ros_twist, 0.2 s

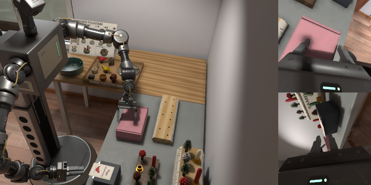R 430 -416 84, 89 41 -19, -18 -7 -98, 26. L 567 -34 94, 8 -63 -77, -98 -18 4, 92. Base. Camera 844 -1036 1229, -15 74 -66, 98 22 2

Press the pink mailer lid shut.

right_twist: {linear: {x: 0.003, y: 0.004, z: 0.001}, angular: {x: 0.16, y: -0.11, z: -0.04}}
right_gripper: {position: 0.026}
left_twist: {linear: {x: -0.002, y: 0.004, z: -0.002}, angular: {x: -0.01, y: 0.11, z: 0.01}}
left_gripper: {position: 0.092}
cmd_vel: {linear: {x: 0.000, y: 0.000}, angular: {z: 0.00}}
